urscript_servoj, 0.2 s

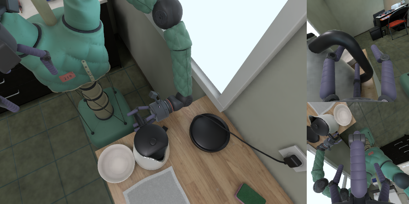R joints -27 17 9 81 -18 83 31, 492 -55 491, 0 0 -100, 0 -100 0, 102. L joints 29 64 18 67 55 87 30, 533 128 114, 0 -100 0, -100 0 5, 72. Torso joints 404. Camera 788 79 802, -39 22 -89, 47 88 1
servoj([-0.4694, 0.2981, 0.1503, 1.4108, -0.3146, 1.4517, 0.5343]) # right
rq_move(0) # right
servoj([0.5049, 1.1147, 0.3170, 1.1619, 0.9651, 1.5120, 0.5232]) # left
rq_move(74) # left
set_torso([0.404])

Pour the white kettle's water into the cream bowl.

servoj([0.5042, 1.1159, 0.3181, 1.1622, 0.9662, 1.5108, 0.5222]) # left
rq_move(174) # left
